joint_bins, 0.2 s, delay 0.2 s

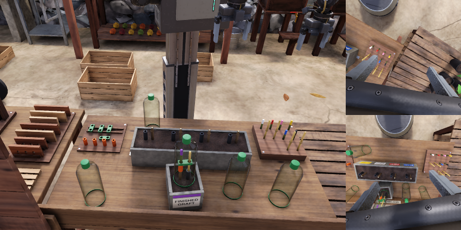R joints 144 -9 -128 97 -34 47 -158, 460 31 1282, -1 0 -100, 0 100 0, 110. L joints -31 128 25 119 -63 22 143, 426 446 1193, 0 0 -100, 0 100 0, 110. Torso joints 880. Base. Camera 1351 -423 1689, -75 19 -63, 24 97 2

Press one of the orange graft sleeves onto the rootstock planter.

125 125 126 122 128 131 126 255 124 129 128 122 129 129 124 255 128 155 128 129
